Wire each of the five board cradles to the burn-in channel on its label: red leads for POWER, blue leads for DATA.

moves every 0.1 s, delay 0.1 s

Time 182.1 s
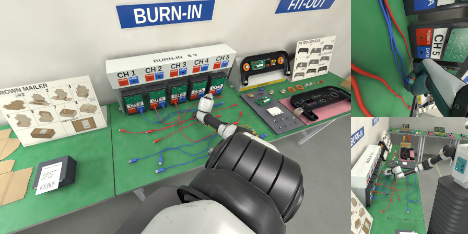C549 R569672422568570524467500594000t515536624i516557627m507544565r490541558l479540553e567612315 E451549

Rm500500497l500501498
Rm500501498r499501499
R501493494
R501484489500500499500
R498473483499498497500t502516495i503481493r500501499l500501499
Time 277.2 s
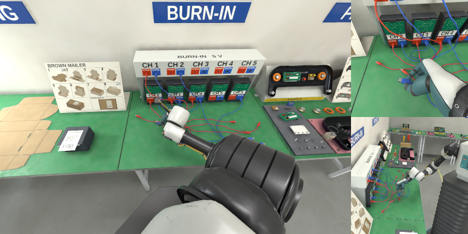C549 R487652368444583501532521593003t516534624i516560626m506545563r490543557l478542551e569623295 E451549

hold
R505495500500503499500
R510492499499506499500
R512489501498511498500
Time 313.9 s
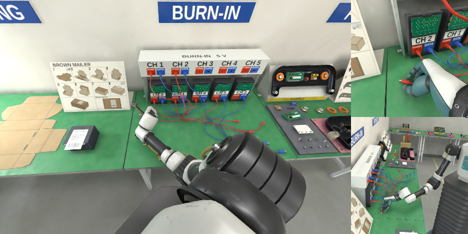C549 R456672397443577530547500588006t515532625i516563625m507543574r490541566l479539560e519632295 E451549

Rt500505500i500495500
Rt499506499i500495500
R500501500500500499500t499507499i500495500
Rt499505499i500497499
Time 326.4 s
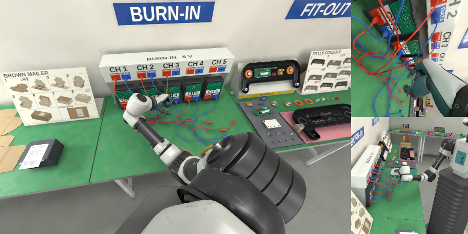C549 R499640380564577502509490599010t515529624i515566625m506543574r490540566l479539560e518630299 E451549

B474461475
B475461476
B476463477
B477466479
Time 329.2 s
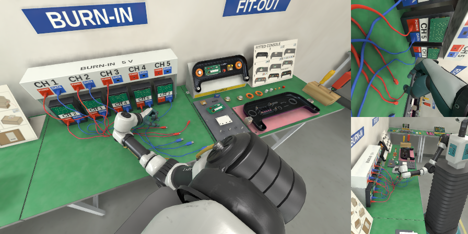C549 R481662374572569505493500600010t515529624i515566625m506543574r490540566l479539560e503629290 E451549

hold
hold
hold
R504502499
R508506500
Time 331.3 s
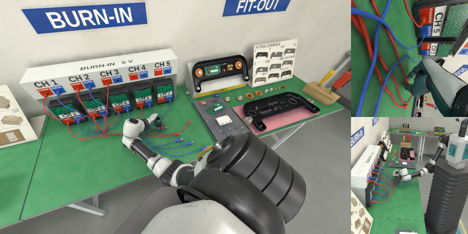C549 R487671375571570505493499600000t515536624i520557626m506543572r490540563l479539557e508632289 E451549

R500478499500486500500t502513496i498483494m500500497r500500497l501501498
R501477502500480500500t504508498i496489496m500500497r500500497l500500498
R502476505500476500500t505507498i497491496m500500497l500500498
R502477509501473499500i500491497m500500497r500501498l500500498
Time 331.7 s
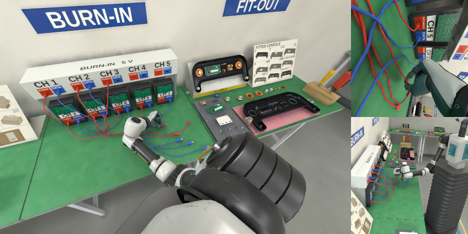C549 R487663376569570519473500596001t514534624i516556626m506543568r491540559l479540554e516634285 E451549

R503480511501472500500t503510497m500500497l500501498
R503483513501472500500t502512496i502490496r499501498
R503486514500473500500t501513496i502487495m500501498r499501499l500501499
R503489516500472500500t501515495i503485494l500501499
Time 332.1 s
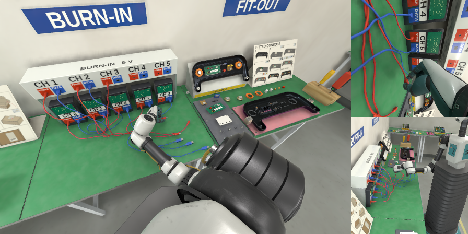C549 R488656382557570544439499580001t517534624i516556626m506544565r490541557l479541552e528636285 E451549

R503492517500472500500t501516495i503484494r500501499
R503495518500472500500t501518494i503482493m500501499r500501499
R503498518500472500500t501517494r500501499
R503499519500472500500r500501499
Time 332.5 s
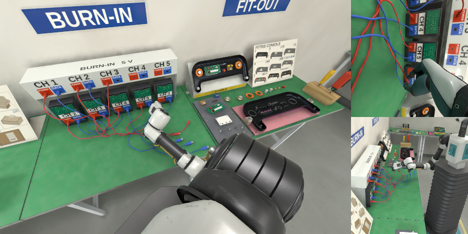C549 R488654390537569562414500551001t516535624i516556626m506545563r490542556l478541551e546633293 E451549

R503501519500472501500
R502503519500473501500
R502505519500473500500
R502505519500474500500
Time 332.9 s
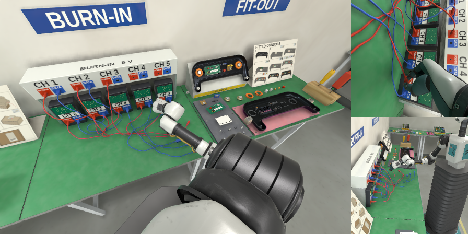C549 R488655398511569571401500516001t516535624i516556626m506546563r490543556l478541551e561623305 E451549

R502505518500477500500
R502506518499479500500
R501508518499479500500
R500508519500479501500
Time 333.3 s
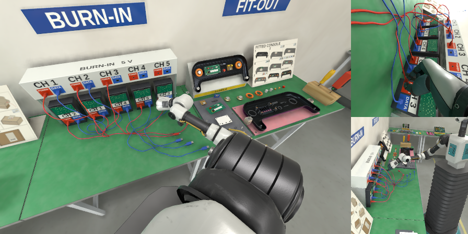C549 R488658406489569571401501485001t516535624i516556626m506546563r490543556l478541551e564614315 E451549

R499509517500484501500
R497509516500491501500
R497506510500496500500t500516494
Rt499511497i502487496
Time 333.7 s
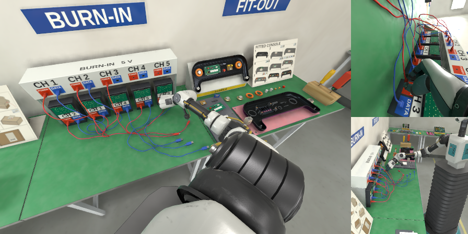C549 R487663413476569568406500467001t516535624i516556626m506546563r490543556l478541551e558612322 E451549

R499499499t499507498i501491497
Ri502490497
Rr500500501
Rm500499501
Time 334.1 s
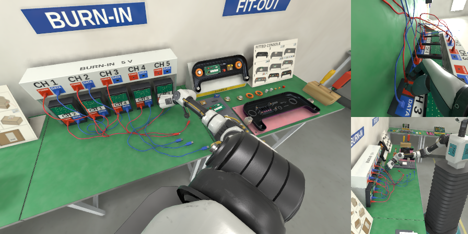C549 R487663414475569568406500466002t515534624i516557626m506546563r490543556l478541551e558612322 E451549

hold
R500498501500496500500
R500499504501491500500
R500498506502491500500
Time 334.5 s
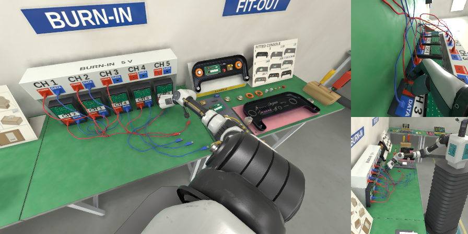C549 R487663414473569567407500463001t515535624i516557626m506545564r490543557l478541551e556611324 E451549

R498498506
R497498506500499500500
R497498505
R498498505500499500500
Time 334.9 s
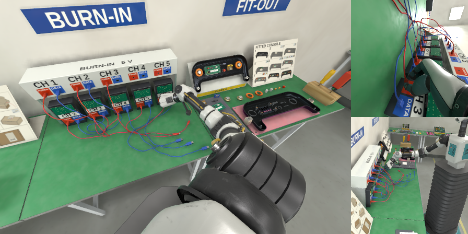C549 R486663417469568566410500457001t515535624i516557626m506545564r490543557l478541551e552610326 E451549

R499497506500498500500
R499497505
Rt500509497i501489496
Rt500511497i501487495m500500499
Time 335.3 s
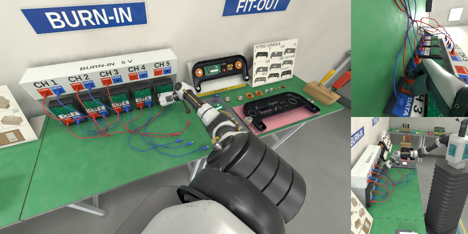C549 R486663419468569565410500456001t516535624i517557626m506545564r490543557l478541551e549609328 E451549

Rt500512496i502485494r500501499
Rt501514495i503484494
Rt501520493i504479491
R500498503501498500500t502526489i505473487
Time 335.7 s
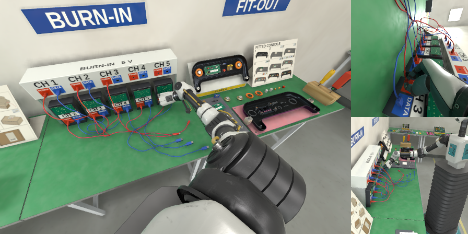C549 R486663419468569565410500456000t516535624i516556626m506545563r490543556l478541551e549609328 E451549

R499497505501497500500
R499497507
R498496508500499500500
R498497508
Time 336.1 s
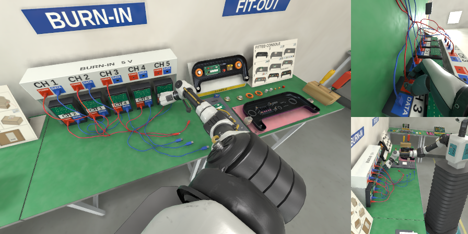C549 R486663420466569564412500453000t516536624i517556626m506545563r490543556l478541551e546608330 E451549

R498496509
R498497510
R498497510
R498497509i505471486
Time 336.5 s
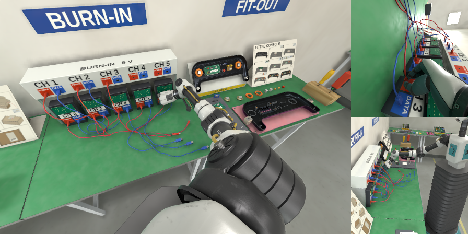C549 R485663422465569563412499452000t518537623i517557626m506545563r490543556l478541551e544607332 E451549

hold
hold
R499497505t500521492i505473488
R499497503t500510497i502487496
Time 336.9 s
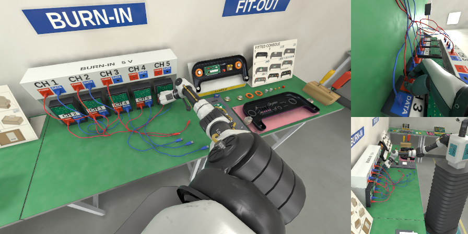C549 R485663422465569563412499452000t518537623i516558626m506545563r490543556l478541551e544607332 E451549

R500497501t500499500i500501500
R500496499t500497500i500502500
R501494496t500495500i500503499
R503490490501501500500t498490501i499508499m500499503r500499502l500499502
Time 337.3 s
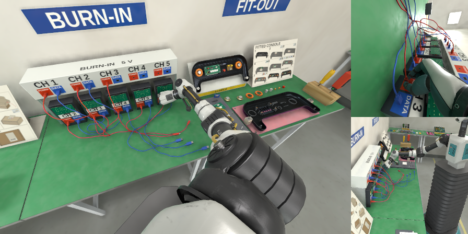C549 R485663421465569564412500453002t518535623i516561627m506545563r490543556l478541551e547607330 E451549

R509485480501502500500t498493501i499508499m500499507r500498506l500498505
R513481471501504500500i499504499m500500505r500499504l500499504
R515482467500508500500t499499500m500500503r500497504
R514485467499513500500t499500500i500498500m500500502r500498504l501500502
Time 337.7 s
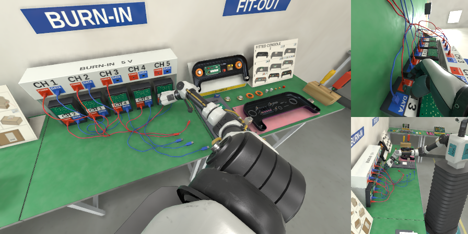C549 R489658413468568566410501456013t516528624i515568625m506544568r490542561l478540555e565606324 E451549

R513487469499515500500m500500502r500499505
R510489472500514501500m500500502l500500502
R509491475500514501500m500500502l500500502
R509492476500514500500m500500502
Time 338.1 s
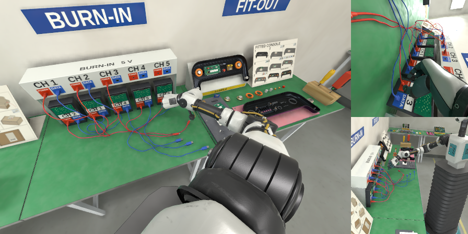C549 R495653402481568570403500474012t515527624i515567625m506543571r490540566l478540557e579600317 E451549

R510492477500514500500m500500502l500500501
R510493477500514500500m500500502l500500501
R511495478500515500500m500500502
R511495478500515500500
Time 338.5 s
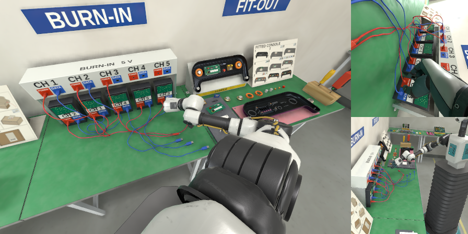C549 R499651394495569572400500492012t515527624i515566625m507543573r490540566l478540559e586598312 E451549

R513495474500518500500
R515495469500522501500
R517495465501526501500
R519495464501527501500
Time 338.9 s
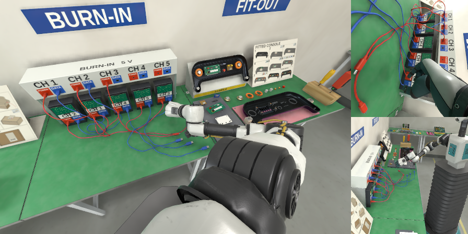C549 R506650383513569571402500519012t515527624i515566625m507543574r490540566l478540559e591598305 E451549

R519496465500526500500
R520499465499527500500
R520501466499527499500
R520502465499526499500
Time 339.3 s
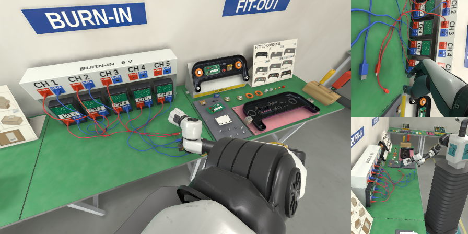C549 R515649369537569562415499553012t515528624i515566625m507543574r490540566l478540559e586614286 E451549

R520503465500526499500
R521505465500526499500
R524509465499526500500
R525512465499525500500
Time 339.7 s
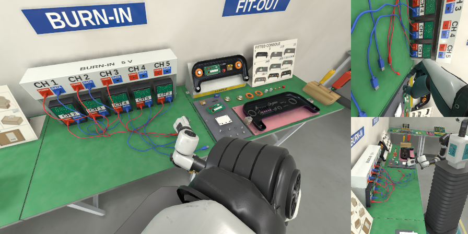C549 R525651354557570544439499579012t515528624i515566625m507543574r490540566l478540559e574626265 E451549

R525517467500523499500
R522521471500520499500
R517522479500513499500
R512521487
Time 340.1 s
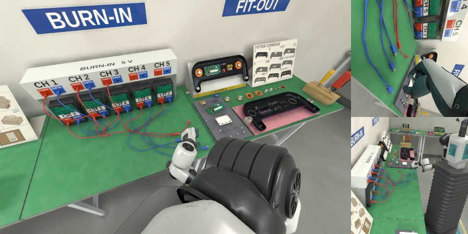C549 R535658341567570526465500594012t515528624i515566625m507543574r490540566l478540559e570626252 E451549

R506515495
hold
R499501500
hold
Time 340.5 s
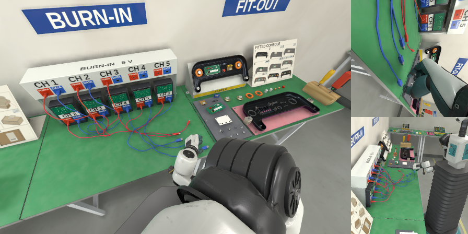C549 R538664339568569524467500594012t515528624i515566625m507543574r490540566l478540559e571625251 E451549

hold
hold
hold
R498499500
R498499501
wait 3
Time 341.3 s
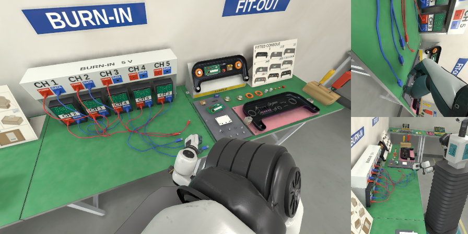C549 R538664339568569524467500594012t515528624i515566625m507543574r490540566l478540559e571625251 E451549

R502503501
R506507502
R509511503500501500500
R510513504
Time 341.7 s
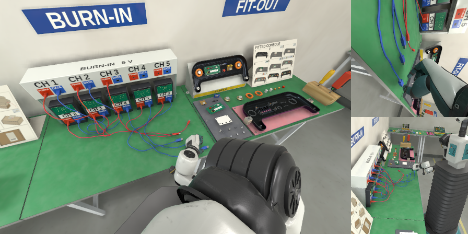C549 R540666340568569524467500594012t515528624i515566625m507543574r490540566l478540559e574624253 E451549

R509513503
R507512502t499505500i500495500
R504509501
R501505501t500505500i500495500
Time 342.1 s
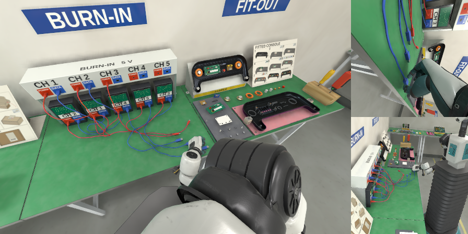C549 R543672341568569523468500595007t515531624i515563626m507543574r490540566l478540559e577623255 E451549

R499502501t500504500i500495500
Rt500504500i500499500
Rt500501500i500498500
Rt501507498i501492498m500500499r500500499
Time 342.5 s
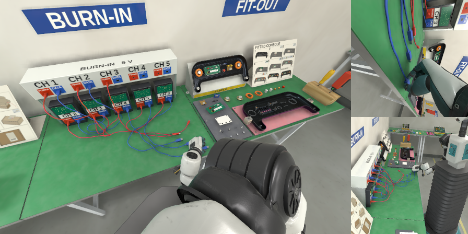C549 R544672341568569524468500595004t515533625i515561626m507543574r490540566l478540559e577623255 E451549

Rt502513495i503485495m500500497r500500497l501500498
Rt502517494i503482493
Rt502515495i503482493m500500497r500500497l501500497
Rt502516495i503482493m500500497r500500497
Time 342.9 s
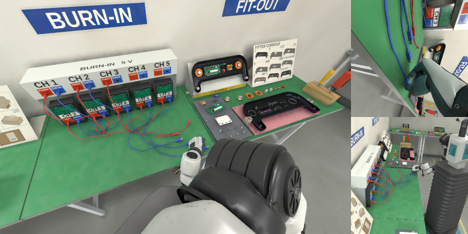C549 R544672342568569524468499595001t515535624i516560626m507543571r490540563l479540557e577623255 E451549

R499496499m500500497r500500497l500500498
R499488500m500500497r500500497l500500498
R496478504498498500500t502514495i503485494m500500497r500500497l500500498
R491469510496494500500t501509497i502490497m500500497l500501498
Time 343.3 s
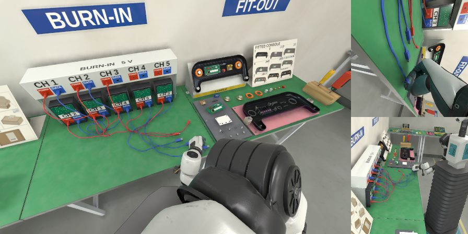C549 R543668342568570523467500594001t515535624i516559625m507544567r491540559l479540554e578622256 E451549

R485466518493490499500t500507498i501492498m500500497r500501498l500501498
R479469527490487498500t501508498m500501498l500501498
R475475533488485498500m500501498r499501499
R472481536487484498500r499502499
